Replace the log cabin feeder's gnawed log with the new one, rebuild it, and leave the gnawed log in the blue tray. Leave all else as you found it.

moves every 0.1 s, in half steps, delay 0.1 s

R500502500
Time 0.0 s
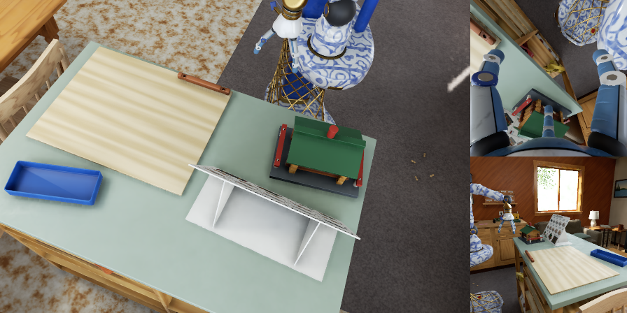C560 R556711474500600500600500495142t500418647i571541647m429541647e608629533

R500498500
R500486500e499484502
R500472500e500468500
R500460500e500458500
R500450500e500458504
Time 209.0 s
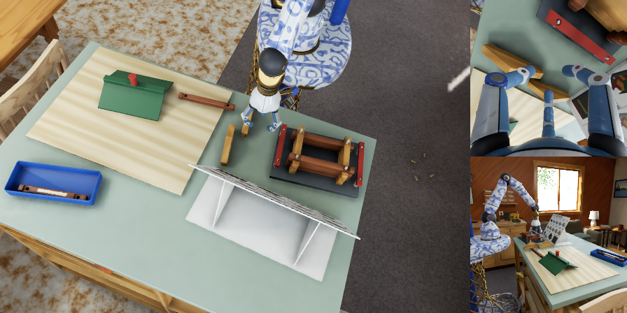C560 R536729418501600500476500403050t500467647i529516646m471517646e567609467

R411524567
R411524567504500500500
R412524565
R410526564503500502500
R412528565503500502500
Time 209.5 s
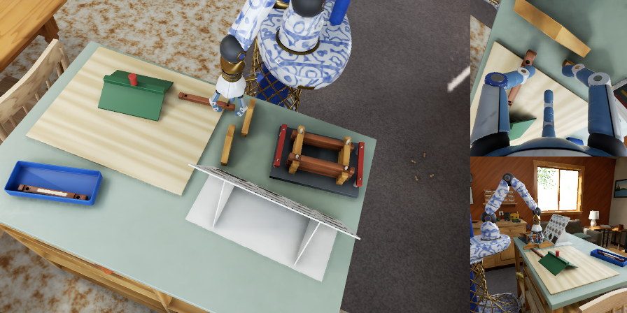C560 R512735436502600502476503403050t500467647i529516646m471517646e555611468

R418530562504500500500
R428530553
R456528532
R484524512
R500516500
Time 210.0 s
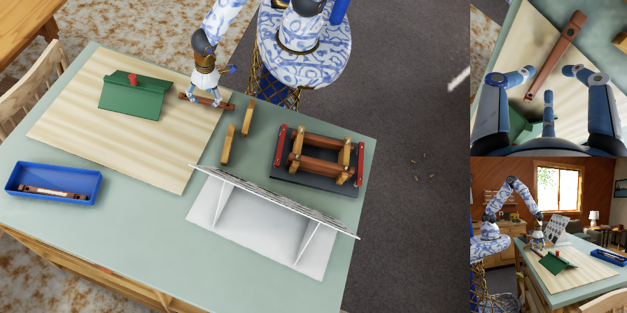C560 R495742449502600505476505403050t500467647i529516646m471517646e541617468

hold
hold
hold
hold
R502514501502500501500
R502526501
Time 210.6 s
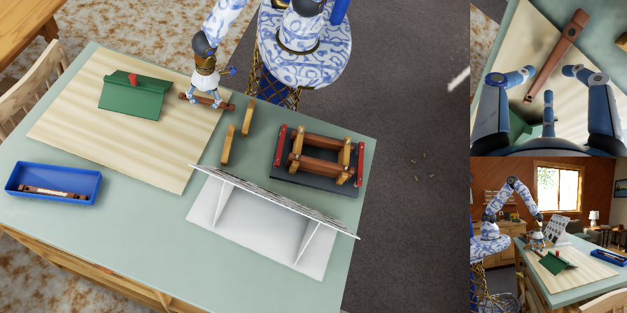C560 R495743449502600505476505403050t500467647i529516646m471517646e540618467

R501526503
R500520507
hold
R501506503
hold
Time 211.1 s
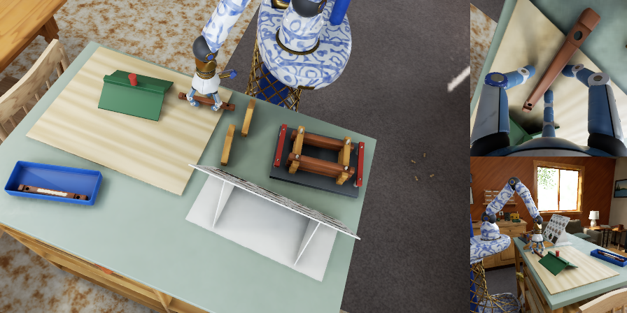C560 R496748450501600506476506403050t500467647i529516646m471517646e538620465

R500502500
hold
hold
Rt500509503i494497500m506497500
Rt500508503
Rt500509502m505497500
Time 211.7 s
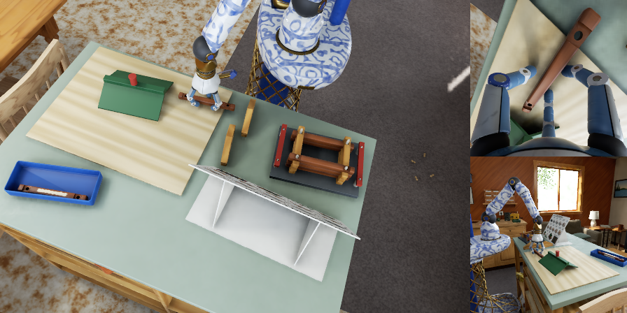C560 R496748450501600505476506403044t500471649i526515647m474515647e538620465

Rt500514499
Rt500516497
Rt500516496
Rt500518494i500498500
Rt500520492i500494500m501495500
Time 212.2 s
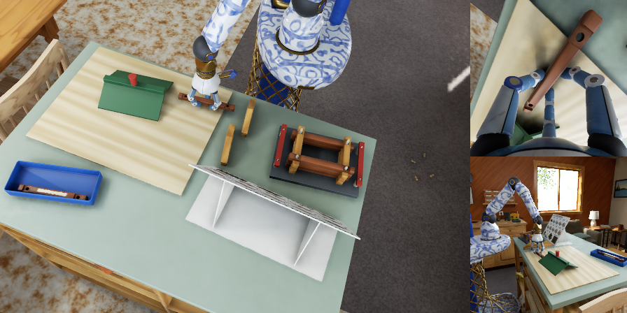C560 R496748450501600506476506403032t500485649i523517647m477516647e538620465

Rt500522490i499490499m501491499
Rt500524486i499486498m501486498
Rt500525484i497484496m503484496
Rt500526484i495483496m505483496
R500500500
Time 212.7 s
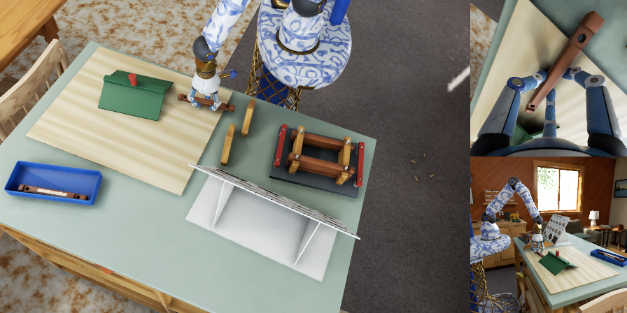C560 R496748450501600505476506403031t500488648i523518647m477518647e538620465

R500484500
R505464499
R524442491
R545430482497500501500
R566436473
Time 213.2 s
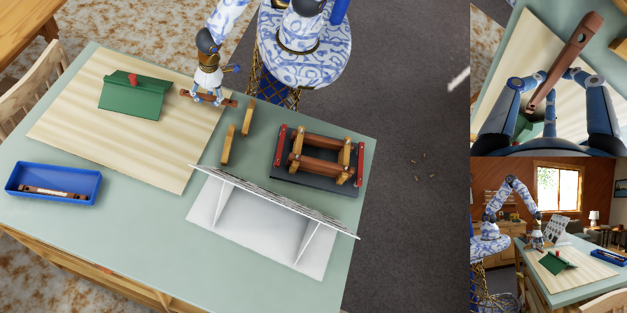C560 R499739448501600505476505403031t500488648i523518647m477518647e543615468

R581448468
R588460463500500500500
R592466461498500499500
R595472460
R595478460498500499500
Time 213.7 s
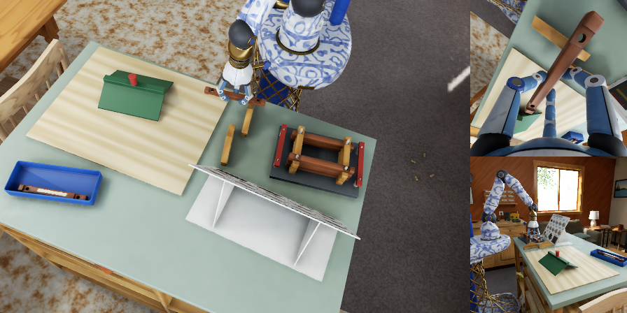C560 R521726439500600503476503403031t500488648i523518647m477518647e560606477

R595482460
R595484460498500499500
R596488458497500498500
R597490459
R597492459498500499500
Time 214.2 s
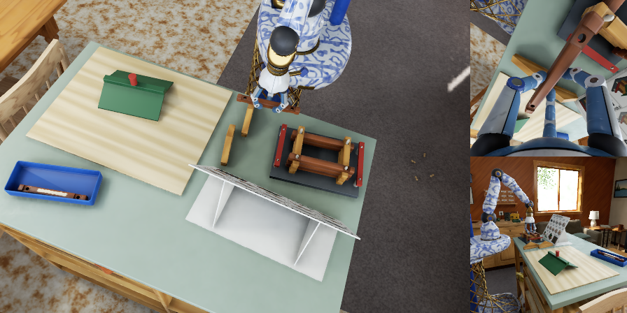C560 R547721428499600501476501403031t500488648i523518647m477518647e570603481

R597496459498500499500
R597500459497500498500
R597502459
R597506459497498498500
R595512460
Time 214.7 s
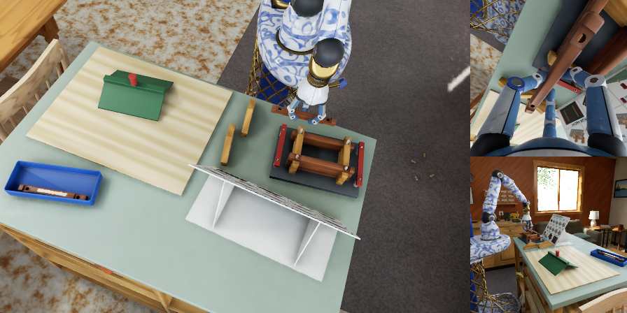C560 R573720417499600500476500403031t500488648i523518647m477518647e577604479

R583524464497500501500e535514467
R565534471
R538534482
R512526495
R500514500
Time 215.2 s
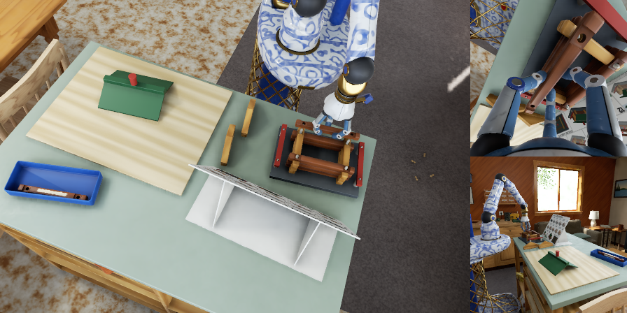C560 R590726409498600499477498403031t500488648i523518647m477518647e585608469

hold
R498504499498500499500
hold
R499502502
hold
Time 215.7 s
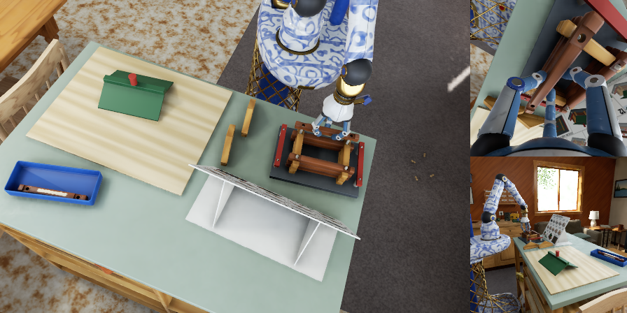C560 R590727409499600498477497403031t500488648i523518647m477518647e585608468

R498508499496502500500
R499514497493504500500
R499518497
R501518498
R502520497
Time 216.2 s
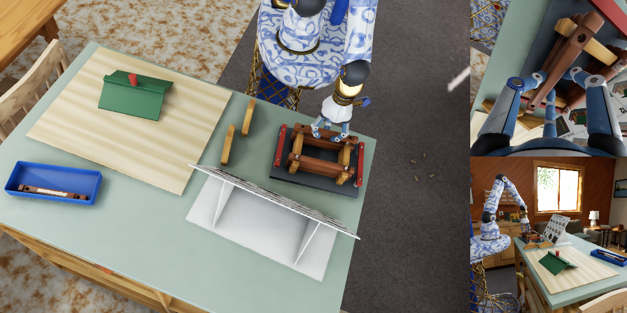C560 R590730409499600494475494403031t500488648i523518647m477518647e585608468

R504522493
R503520495
R501516498
hold
hold
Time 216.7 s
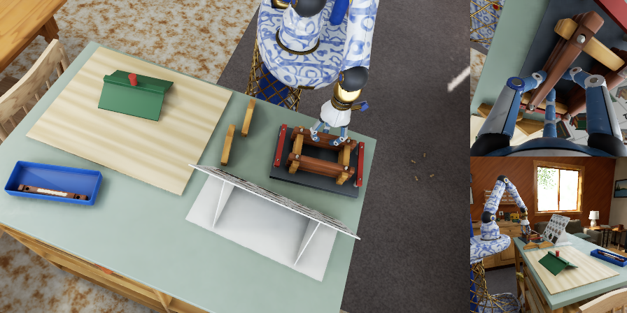C560 R590734408499600495475494403031t500488648i523518647m477518647e586610464

hold
Rt500503499i500496500m500496500
R499504497t500501500i500499500m500499500
Rt500500499i501500500m499500500
R499504497t500500499i501500500m499500500
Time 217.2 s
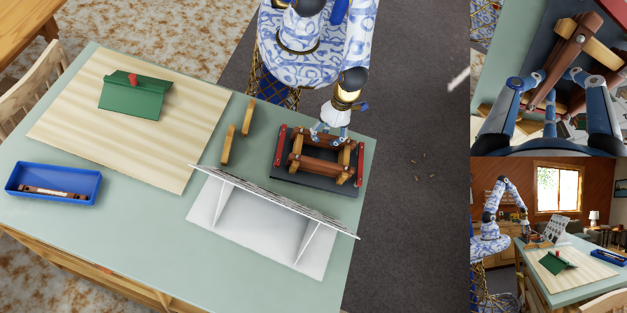C560 R590734408499600495475494403033t500486649i523518648m477519648e586610464

R500502496t500500499i502500500m498501500
R500498496t500499500i503501500m497501500
R500484493t500495499i505502500m495502500
R496468491500498500500t500485497i509503499m491502499
R492454498500490500500t500482496i510502499m490502499
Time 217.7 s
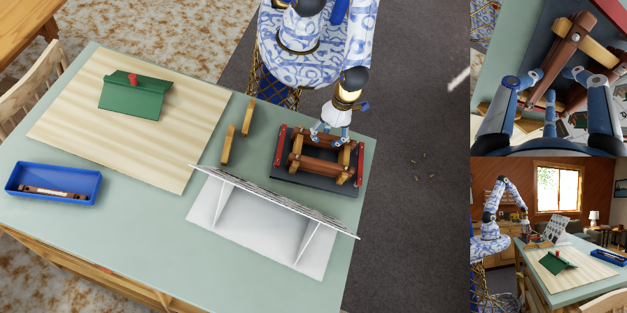C560 R590732407499600494475494403043t500480649i527520648m473520648e586610465

R485448505502480501500t500485497i506501499m494500499
R474456513501472503500t500495500i502499500m498499500
R464468519502466504500t500501501i498498500m502498500
R455480522502464504500i497497500m503497500
R451490525502464504500i496497500m504497500
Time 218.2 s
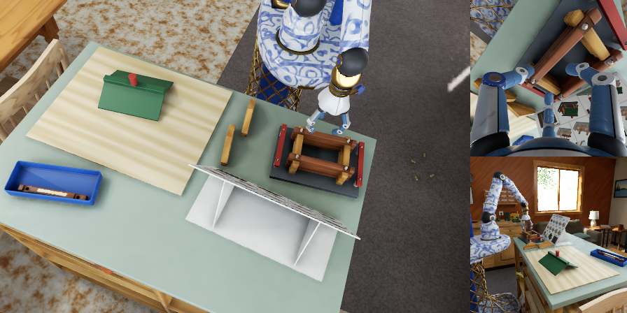C560 R583720409498600495498495400059t500466646i534520647m466520647e581605474

R448496526503464502500t500501500i496497500m504497500
R448500526505464503500
R448504526502464504500i498499500m502499500
R448506526502464504500
R448506526503464502500
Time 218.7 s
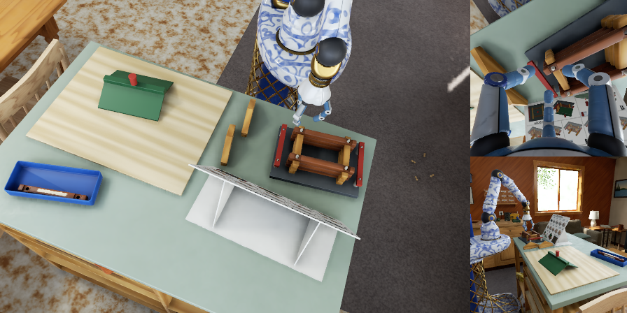C560 R570719416498600496532497405051t500467647i529517647m471517647e576603479

R448508526503464502500
R448512526502464504500
R450514527502464504500
R451514525503462502500
R451516525505462503500
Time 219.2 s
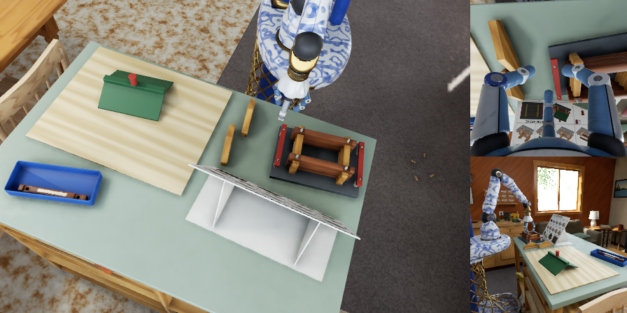C560 R556721424497600498562500422051t500467647i529517647m471517647e572603482

R449518524503464502500
R449520524503464502500
R451522525503464502500
R454524524503464502500
R455526522503464502500
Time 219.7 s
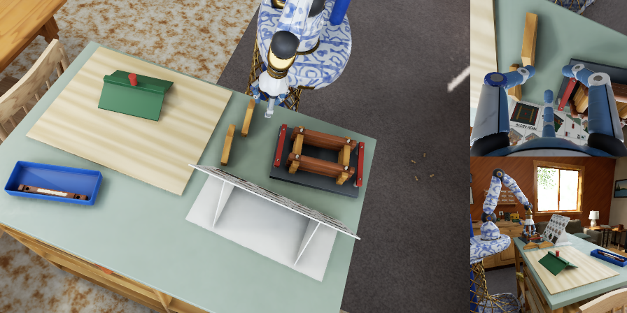C560 R543726430497600500585503447051t500467647i529517647m471517647e568603480

R458530522503464502500
R465536517503468502500
R475538511502472501500
R487534506501482503500
R496526502
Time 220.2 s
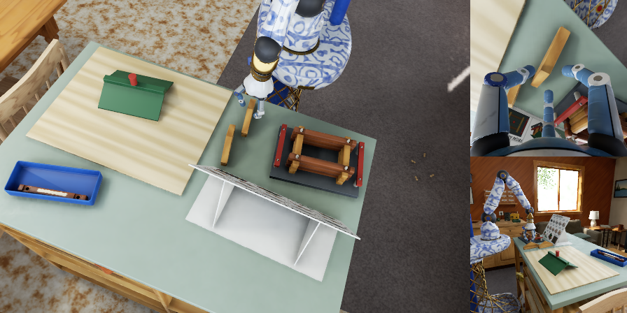C560 R534735435496600502597504474050t500467647i529517647m471517647e561606475

R502514501
hold
hold
hold
R503524499
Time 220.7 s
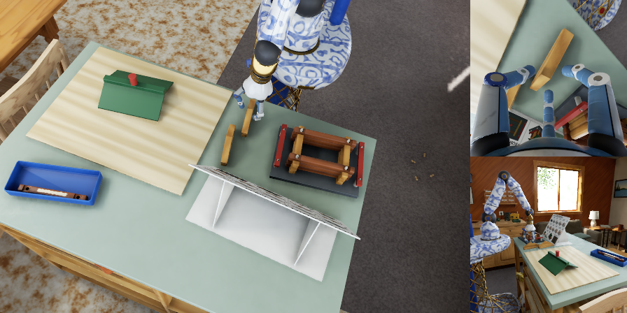C560 R534737435495600501597505475050t500467647i529517647m471517647e560607473

R503546499498502499500
R503554499
R500550500
R496540502500500500500
R492526502
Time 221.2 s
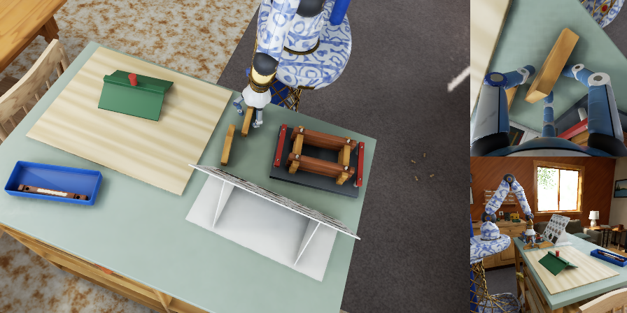C560 R534748435495600501597505475050t500467647i529517647m471517647e556612465

R493514500
hold
hold
hold
Rt500509500i494497500m506496500
Rt500508503
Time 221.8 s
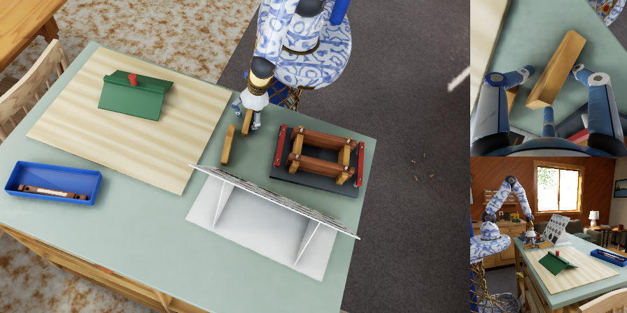C560 R533750435495600501597505475050t500467647i529517647m471517647e554614463

Rt500508503i495497500m505497500
Rt500510502
Rt500514499
Rt500515497
Rt500518494
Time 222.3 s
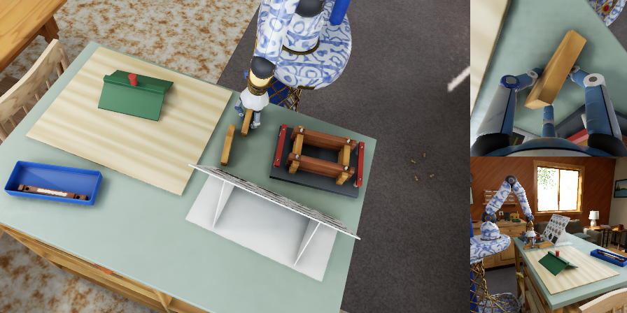C560 R533750435495600501597505475033t500481650i523514647m477514647e554614463

Rt500520491i500497499m501497499
Rt500522490i500493499m501493499
Rt500523487i500488498m501488498
Rt500524485i498485497m502484497
Rt500525484i496483497m504483496
